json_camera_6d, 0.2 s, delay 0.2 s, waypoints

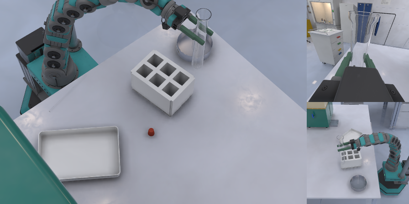R 180 -225 1632, 77 61 -16, -62 68 -41, 41. Camera 2391, 1 -51 -86
{"arm": {"position": [0.180, -0.225, 1.632], "rotation": [0.141, -0.411, -0.900, -0.616, 0.675, -0.405], "gripper": 0.041}}

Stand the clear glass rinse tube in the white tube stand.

{"arm": {"position": [0.093, -0.223, 1.622], "rotation": [0.121, -0.387, -0.914, -0.751, 0.566, -0.339], "gripper": 0.033}}
